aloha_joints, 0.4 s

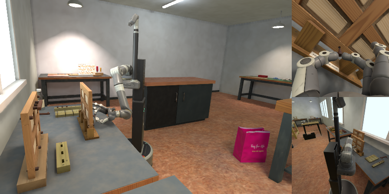R joints -86 85 22 81 95 -126 70, 177 678 91, 85 52 4, 38 -67 64, 7, tips 0 -17 158, 30 95 176, 0 13 160, -30 95 176. Torso joints 868. Base. Camera -348 1955 567, 9 -97 -22, -99 -10 5
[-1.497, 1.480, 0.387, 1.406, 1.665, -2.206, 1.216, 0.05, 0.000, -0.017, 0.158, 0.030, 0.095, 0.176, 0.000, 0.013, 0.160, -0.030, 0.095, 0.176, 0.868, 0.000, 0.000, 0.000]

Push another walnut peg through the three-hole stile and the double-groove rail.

[-1.481, 1.482, 0.385, 1.394, 1.634, -2.179, 1.193, 0.00, 0.000, -0.011, 0.155, 0.030, 0.095, 0.176, 0.000, 0.004, 0.155, -0.030, 0.095, 0.176, 0.869, 0.000, 0.000, 0.000]
